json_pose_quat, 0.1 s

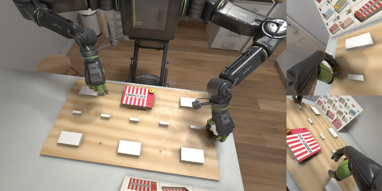R 421 -163 99, -1 0 -100, 93 38 -1, 36, tips 15 21 125, 24 72 126, 6 72 125, -10 40 66, -21 39 59. L 538 335 27, 0 -1 -100, -86 -51 0, 18, tips 15 -29 124, 24 -61 125, 6 -63 125, -10 -40 59, -21 -40 54. Base. Camera 777 59 636, -54 -6 -84, -14 99 2
{"right": {"position": [0.421, -0.163, 0.099], "rotation": [0.003, -0.557, -0.830, 0.002], "gripper": 0.036, "thumb": [0.015, 0.021, 0.125], "index": [0.024, 0.072, 0.126], "middle": [0.006, 0.072, 0.125], "ring": [-0.010, 0.040, 0.066], "little": [-0.021, 0.039, 0.059]}, "left": {"position": [0.538, 0.335, 0.027], "rotation": [0.003, 0.869, -0.495, 0.001], "gripper": 0.018, "thumb": [0.015, -0.029, 0.124], "index": [0.024, -0.061, 0.125], "middle": [0.006, -0.063, 0.125], "ring": [-0.010, -0.040, 0.059], "little": [-0.021, -0.040, 0.054]}, "base": [0.000, 0.000, 0.000]}

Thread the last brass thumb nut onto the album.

{"right": {"index": [0.024, 0.073, 0.125], "middle": [0.006, 0.073, 0.125], "ring": [-0.010, 0.041, 0.065], "little": [-0.021, 0.040, 0.059]}, "left": {"position": [0.538, 0.335, 0.034], "gripper": 0.003, "thumb": [0.016, -0.035, 0.123], "index": [0.023, -0.059, 0.125], "middle": [0.006, -0.059, 0.123], "ring": [-0.010, -0.041, 0.058], "little": [-0.021, -0.040, 0.053]}}
